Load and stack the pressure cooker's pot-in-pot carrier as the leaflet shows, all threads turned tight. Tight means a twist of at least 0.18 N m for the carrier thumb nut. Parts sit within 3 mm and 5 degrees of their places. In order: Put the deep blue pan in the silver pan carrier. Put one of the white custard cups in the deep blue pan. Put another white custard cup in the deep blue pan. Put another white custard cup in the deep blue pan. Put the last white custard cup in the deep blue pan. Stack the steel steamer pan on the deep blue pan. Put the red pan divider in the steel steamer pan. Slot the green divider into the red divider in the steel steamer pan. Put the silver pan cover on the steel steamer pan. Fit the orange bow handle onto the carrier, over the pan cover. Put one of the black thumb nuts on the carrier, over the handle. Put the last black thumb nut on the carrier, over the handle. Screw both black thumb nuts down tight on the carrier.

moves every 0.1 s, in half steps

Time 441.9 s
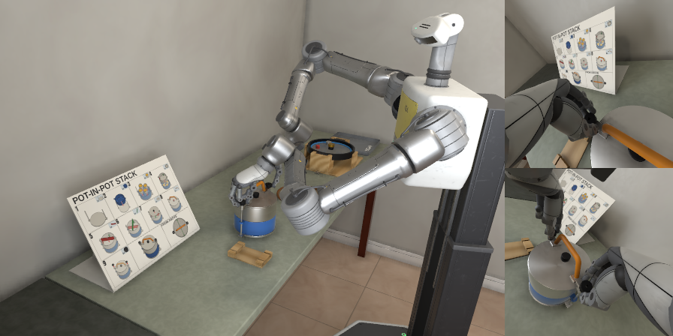C523 R524672612500599486400500501019t515532635i526568637m507567636r489543571e569561678 L499672575495599513592500538019t516467635i526433636m507430637r489456571e542635491

R504498497500536500500t500502499i500497499m500498499 L502500498500544500500t500495498i499501499m499504498e488476453
R506500497500572500500t501508497i499494498m500496498r500500498e466540470 L500500498500586500500t501489496i498503498m499507497r500500497
R503500494500594500500t501513495i499490497m499494497r500500497 L499498494500608500500t501484494i498506497m499510496
R503498492502602500500t501515495i498489497m499493497r500500497 L497498494502612500500t501484495m500509497r500500497
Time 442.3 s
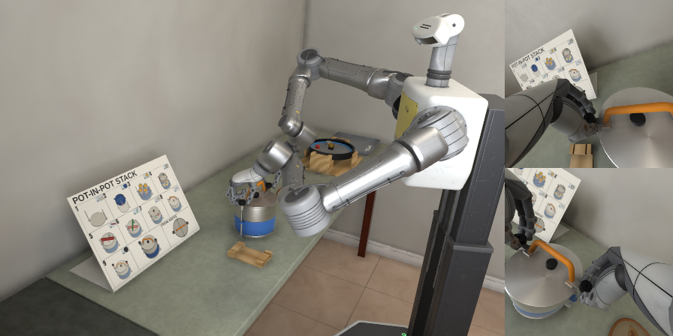C523 R524672612493599487414501552018t516532634i526567636m507565635r489543569e564568673 L500672575503599512597500477017t516466634i525434635m506431635r489456569e539627477

R503498494502606500500t501517495i498489497r500500497e445552433 L497498496502610500500t501485495r500500497e486426425
R501498494502610502500t502517495r500500497 L498496498502606500500t501485495i500504499r500500497
R499498496502612502500t502517495r500500497 L498498498502600498500t501485495r500500497
R499498496502610500500t501514496i499492498m500496499 L498496498504592497500t501487496i500503499m500507497
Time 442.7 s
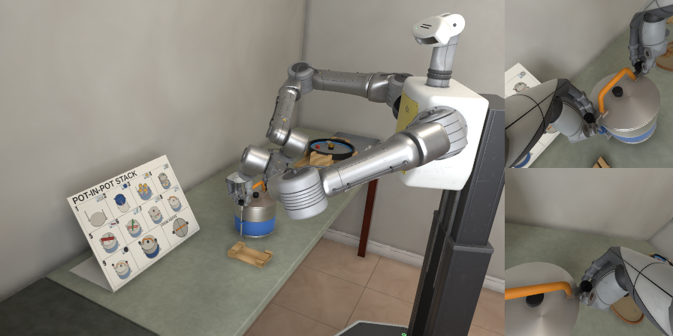C523 R525672612486599497478500598017t516532634i526567636m506564635r489544565e554579661 L500672574511599506554499416017t516466634i526434634m507431635r489456565e535609466

R499498496500574500500t500506499i499496499m500498500r500501500 L496494501504560499500t500495499i499501500m500503499r500499500
R499498496500530500500t500499500i500499500m500500499r500500502 Lt500500501i499500500m500499500r500500502
Ri500500499m500500499 Lt500501500i499500500
R500500498500498500500t500499500i500501500m500501500 L500498500500498500500i500499500m500499500
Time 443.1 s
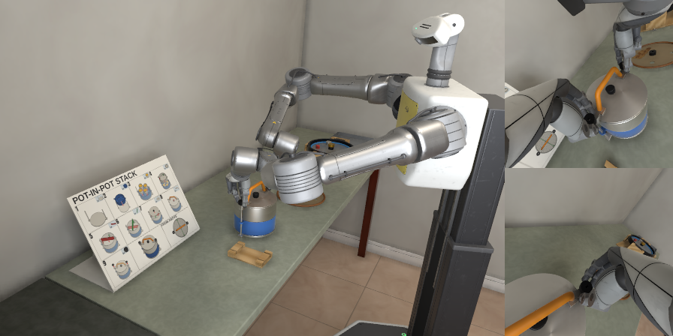C523 R525672611486599500501500600020t515530634i526568636m506565635r489544567e552584657 L500672574512599505539500408021t515469635i525433635m507430635r489456566e532601468

R500498500500462500500i500501500m500501500 L500500498500470500500t500500499i500499500m500499500e513540492
R498498502500418500500t500498500i500502500m500502500 L502500498500432500500t500501499i500497499m500497500
R501498504500394502500t499494500i500506500m500508500r500500501 L506498499500408500500t500502499i500496499m500496500
R503496504500390502500t499494499i500506499m501509500r500500502 L506498499500398502500m500497500
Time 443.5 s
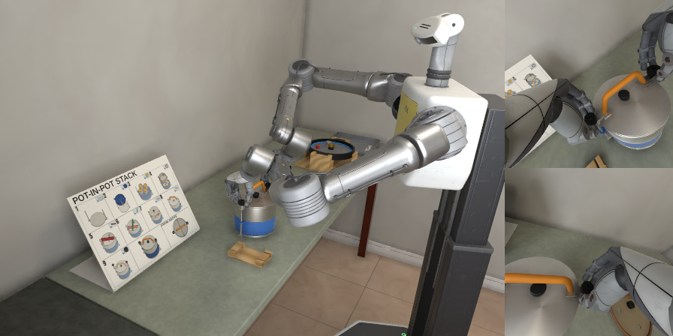C523 R524672611488599492444500583029t515526634i526572636m506571635r489543568e555577663 L499672574510599510579499438026t515470633i525429634m507426635r489456567e536614466

R503496504500392500500t500498499m501506500r500500503e547444562 L506498501500394502500t500502500m500499500
R501498504500396500500t500502500i500501500r500500503 L504498503500390502500t500502501i500499501r500500502
R500498502498400500500m500499500 L504500503498386502500i500499501r500500503e512564603
R500498502498406500500t500501500m500500501 L504500503498388502500i500497501m500501500r500500504
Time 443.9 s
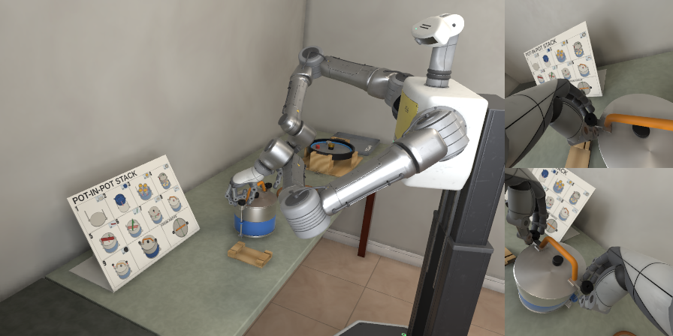C523 R524672611497599487402500520032t515527634i526575636m507575635r489543571e566566675 L499672574499599514599499515030t515473634i525427635m507426635r489456569e541630480

R500496502498436500500t501503500i500496500m500497501r500500501 L506498501498422502500t501496500i500501501m500505500
Rt501506500i500492499m500493500 Lt501493500i500505500m500508500
Rt501509500i500490499m500490499 L501498496498494500500t502490500i500509500m500510500
R499498496500504500500t502510501i499494500m500494500e495498495 L501498496498502500500t501496500i500506500m500500499
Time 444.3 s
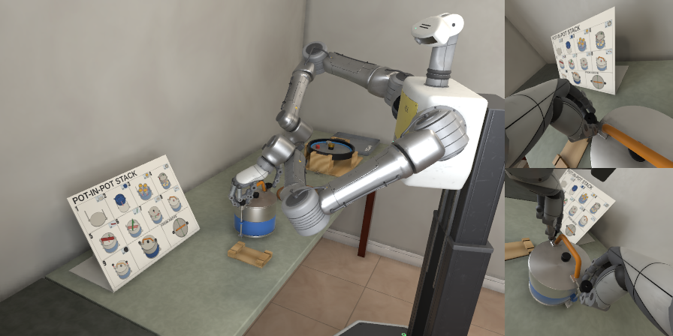C523 R524672612500599486400500501020t515532635i526568636m507567635r489543572e570562679 L499672574495599513592500538020t516468635i526432636m507431637r489456571e542635491

R502498498500532500500t500499500i499501500m500495500e484514486 L502500498498538500500t500499500i500501500m500503499e489476461
R504500497500570500500t500505498i499498499m500499499r500500499 L502500498500584500500t501492498i500502499m500506498r500500499
R503500496500594500500t501511496i499494498m500496498r500500497e452550456 L499498496502608500500t501487496i499505498m500510497r500500497e486444393
R503500496500600500500t502517495i499491498m499494497 L499500496502612500500t502484495i499507498m499510496
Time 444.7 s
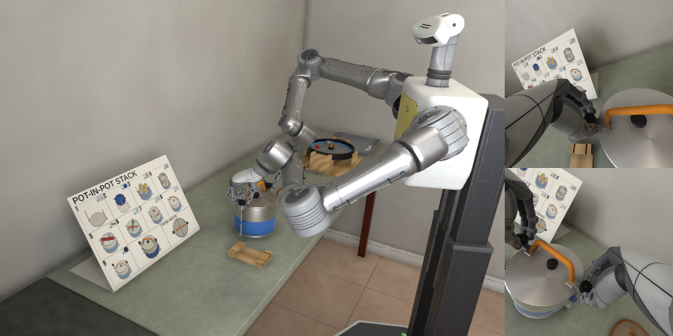C523 R524672612493599487414501550019t515532634i526568635m507566635r489543570e564568674 L500672574503599512598500479018t516466634i526433635m507431636r489456569e540627477

R503500496502606500500t501516495r500500497 L500498498502610498500t501484495i499506498r500500497
R503500496502610500500t502517495i499492498m499493497r500500497 L500498500502606498500t502483495i499506498m499510497r500500497e479416450
R501500496502612500500t501517495r500500497 L498498500502600500500t501484495m500510497r500500497
R499498496502610500500t501515496m500495498r500500497 L498498500504594499500t501485495m500509497
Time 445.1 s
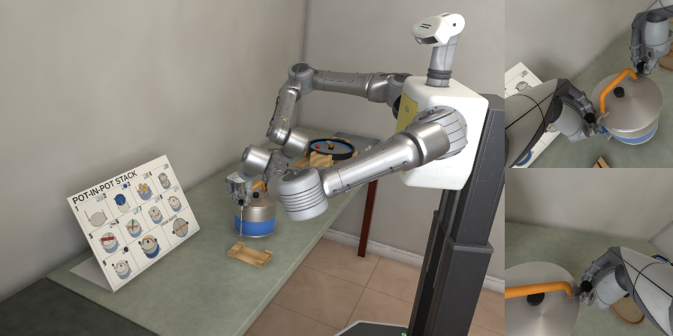C523 R524672611486599496477501597017t516532634i526567636m506565635r489544566e555580661 L500672574511599506556499417017t516466634i525434635m506432636r489456565e535610466

R500498498502578500500t500507498i499497499m500498499r500501500 L498496502504564497500t501493498i500502499m500504498r500499500
R500498500500534500500t500500499i500501500m500501500r500500502 L498496502502526500500t500499500i500499500m500499500r500500502
Rt500499500 Lt500499500
Ri500501500m500501500 Lt500499500i500499500m500498500
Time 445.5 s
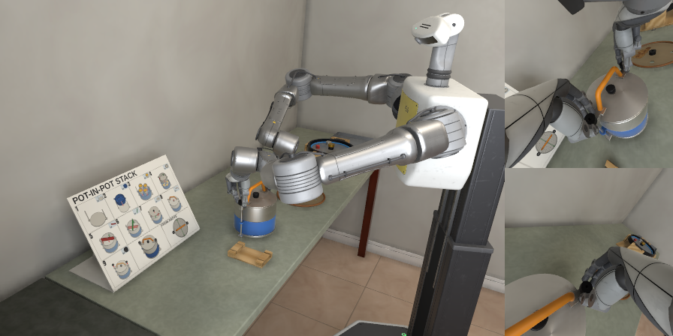C523 R524672611486599500501500600021t515530634i526568636m506567635r489544567e552585657 L499672574512599505538500407021t515469635i526433635m506431636r489456567e532601468

Rt500500501i500501500m500501500 Lt500500499i500499500m500498500
Rt500499500i500502500m500502500 L502498500t500501499i500498500m500497500
Rt499495500i500506500m500507500r500500501 Lt499504499i500495500m500495500
R502500500t499495499r500500502 Lt499504500m500497500r500500502
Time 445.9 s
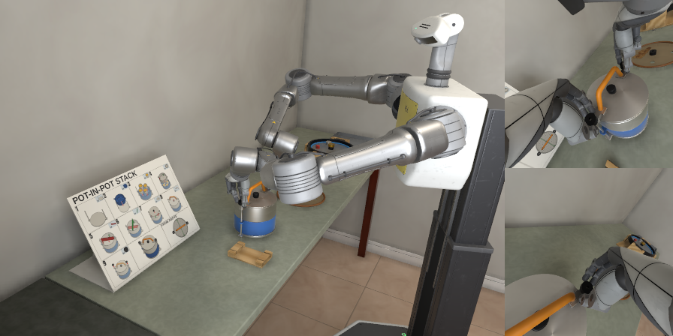C523 R524672611486599500501500600028t515528634i526572636m506572635r489544568e552585657 L499672574512599505538500408027t515471634i526429635m506427636r489456567e532601468

Rr500500503 Li500496500r500500503
R504500499502496500500m501501500 L504498499500496500500r500500503
R502500500502458500500r500500502 L504500497500466498500t500499500m501500500r500500502e515544490
R500500500502414502500t500501500 L506502497502430498500t500499500
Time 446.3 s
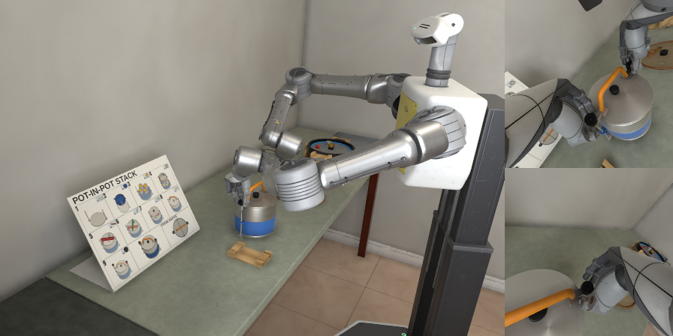C523 R524672611486599498480500598033t514525634i526574636m507574635r489543571e553583658 L499672574513599507553499415031t515473634i526426635m507426636r489456571e533604467

R502496502500392502500t500502500 L506500497502408502500r500500501
R504496503500388500500e538438557 L506496499500398502500
R503496506500392500500 L504498501500394502500
R501498504500396500500 L504500503500390502500
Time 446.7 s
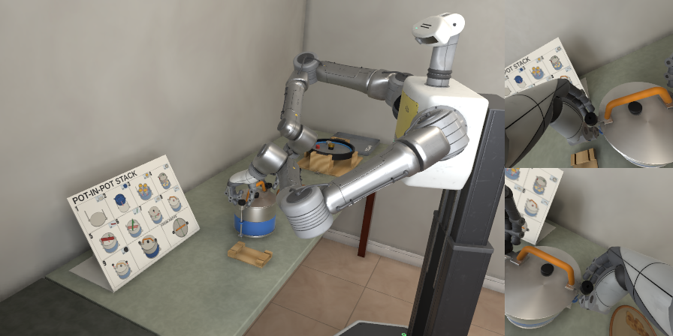C523 R524672611492599489415499552031t515527634i526574636m507574635r489543571e560571669 L500672574504599514597499475030t515473634i526426635m507426636r489456571e540624470

R500498502498400500500 L504500503498386502500e510564606
R500496502498408500500i500497499m500499500 L504500503498390502500t500499500m500502500
R500496502498440500500t501504500i500494499m500495500 L504498501498428502500t501495500i500503501m500505500
Rt501507500i500491500m500492500 L506498499496472501500t501492500i500507501m500509500
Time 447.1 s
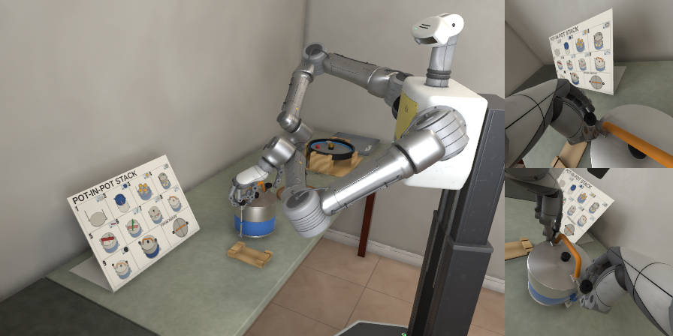C523 R524672612499599486400499501025t515529634i526570635m507571635r489543571e570563679 L500672575494599514593500537028t515472635i526428636m507428636r489456571e543636490

Rt501510500i499502500m500490500 Lt500499500i500510500m500500499
R501498496500506500500t501509501m500495500 L499498496500506500500i500506500
R504498497500536500500t500501499i499497499m500499499e482518484 L500500498500544500500t501494498i499502499m499504498e490476453
R504500497500572500500t500507497i500492499m499497497r500500498 L500500498500586500500t501487497i499503498m499508499r500500498
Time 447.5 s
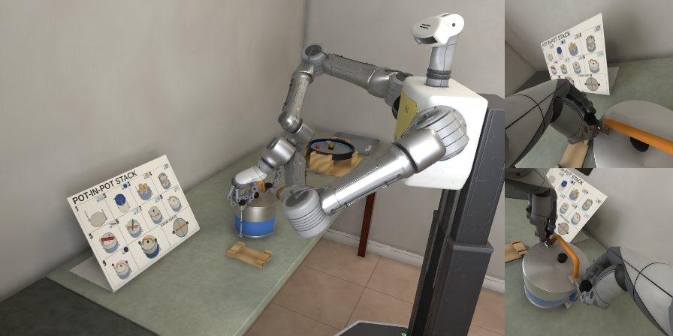C523 R524672612497599486402499518020t515532635i525570635m507567636r489543571e569564678 L499672575497599513599500517021t516468634i526432636m507430635r489456571e542634487

R503500494500594500500t501512495i499489498m499493496r500500497e449550450 L499498496500608500500t502484496i499507497m500510498r500500497e484442397
R503498492500602500500t501515495r500500497 L499496496502612500500t501485496i499508497m500509497r500500497
R503498494502608500500t501515496r500500497 L499498496502610500500t501485496i499507498r500500497
R501500494502610500500t501515496m500496499r500500497 L500496498502604498500t501485496i499506498r500500497e478412453
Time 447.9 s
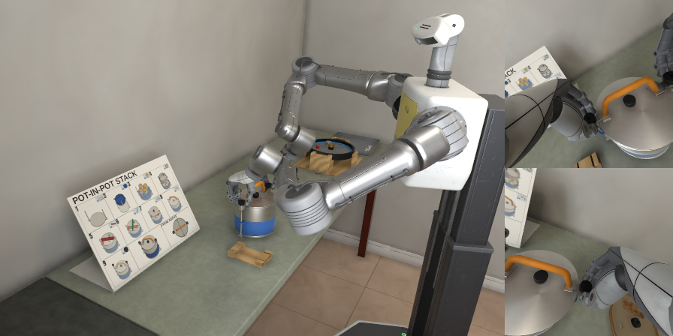C523 R525672612489599492442500581017t516532634i525568635m506565634r489544567e559575667 L500672574508599510580500440018t516466634i526434635m507431635r489456567e538620468

R499498494502610500500t501515495r500500497 L500496500502598498500t501486496r500500497
R499498494502608500500t501514496m500497499r500500497e466546440 L500498500504592497500t501487496i499505498
R499500496502576500500t500506498i500497499m500498499r500501500 L498496500504562499500t500494499i499502500m500504499r500499500
R500498498t500499500i500499500m500500499r500500502 Lt500499500i500499500m500499500r500500502
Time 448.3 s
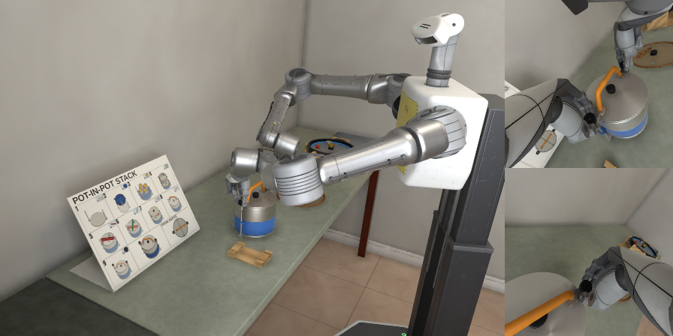C523 R524672611486599501500499600018t516532634i526568635m506565634r489544565e552584656 L499672574513599505538500407019t516468634i526433635m507431635r489456565e532602467

Rt500499500i499500500 Lt500500499
Rt500499500i500501500m500501500 Lt500500499i500499500m500499500
R500498498500468500500t500499500m500501500 L502498500500472500500i500499500m500499500e511536492
R500498500500422500500t500498500i500502500m500502500e511456525 L504498497500434500500t500501500i500498500m500498500
